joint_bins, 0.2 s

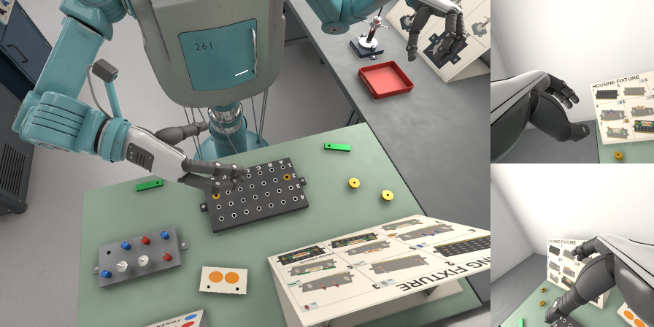R joints 62 39 -34 105 -90 60 -130, 513 -72 357, -24 84 -49, 95 30 4, 96, tips 15 -12 123, 24 105 124, 6 106 125. L joints -16 32 64 141 75 -66 22, 366 422 310, 62 -35 -70, -78 -34 -53, 42, tips 15 -18 124, 24 -74 125, 6 -75 125. Torso joints 306. Base. Camera 759 -77 719, -50 9 -86, 25 97 -4

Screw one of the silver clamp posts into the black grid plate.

128 128 128 128 128 128 128 255 128 128 128 128 128 128 128 128 128 130 137 100 129 106 135 116 97 128 126 128 128 129 128 128 128 128 128 128 128 128
